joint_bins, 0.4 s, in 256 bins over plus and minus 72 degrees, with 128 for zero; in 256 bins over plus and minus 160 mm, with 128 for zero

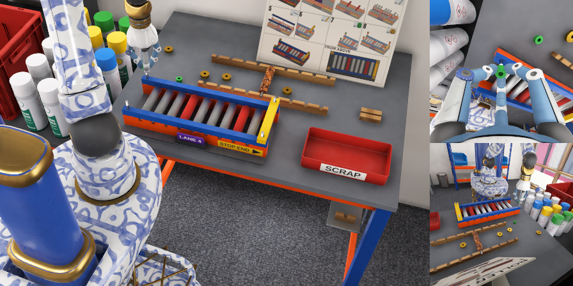R joints -46 29 -40 112 25 49 80, 468 101 118, -1 1 -100, 5 -100 -1, 14, tips 0 -16 146, 13 7 146, -12 7 146. Torso joints 538. Base. Camera -529 -518 1077, 61 25 -75, 36 -93 -1

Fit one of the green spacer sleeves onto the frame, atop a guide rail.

129 130 129 129 130 126 127 0 128 128 128 128 128 128 127 128 128 128 128 128 128
